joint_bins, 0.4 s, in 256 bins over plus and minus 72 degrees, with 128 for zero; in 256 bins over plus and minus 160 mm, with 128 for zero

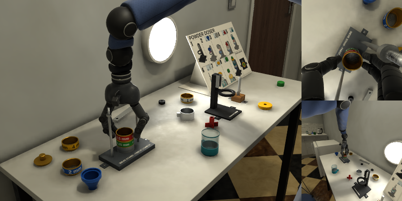R joints 111 14 -118 100 -64 16 140, 751 27 82, 0 0 -100, 83 56 0, 58, tips 0 -41 176, 15 39 178, -15 40 178. Torso joints 619. Base. Camera -2 564 604, 69 -60 -41, -66 -75 -2

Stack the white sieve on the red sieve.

132 129 129 129 127 132 128 113 128 125 128 128 132 128 128 132 128 129 128 128 128
